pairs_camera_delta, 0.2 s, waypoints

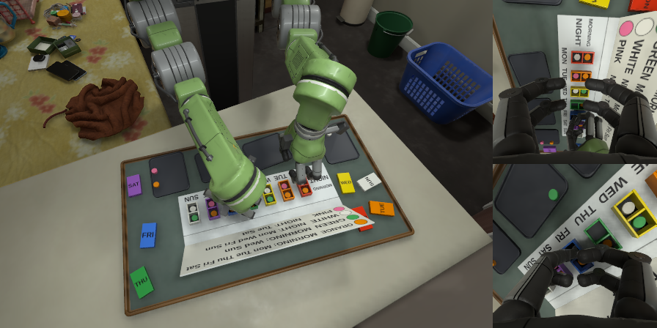R -38 92 669, -9 24 97, 89 45 -3, 0, tips 0 0 147, 18 11 108, -18 11 109, -18 -11 109. L 118 4 618, -1 48 88, 27 84 -46, 25, tips 18 21 130, 18 -20 131, -18 -20 131, -18 20 130. Base. Camera 666, 0 -49 -87

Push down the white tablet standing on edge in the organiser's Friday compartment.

R: position x=+0 y=+1 z=+1 thumb thumb_x=+0 thumb_y=+0 thumb_z=+1 index index_x=+0 index_y=+0 index_z=+0 middle middle_x=+0 middle_y=+0 middle_z=+0 ring ring_x=+0 ring_y=+0 ring_z=+0 | L: position x=+0 y=+0 z=+0 rotation rx=+0.1 ry=+0.0 rz=+0.0 grip=+1 thumb thumb_x=+0 thumb_y=+0 thumb_z=+0 index index_x=+0 index_y=+0 index_z=+0 middle middle_x=+0 middle_y=+0 middle_z=+0 ring ring_x=+0 ring_y=+0 ring_z=+0 | base forward=+0 left=+0 turn_left=+0.0
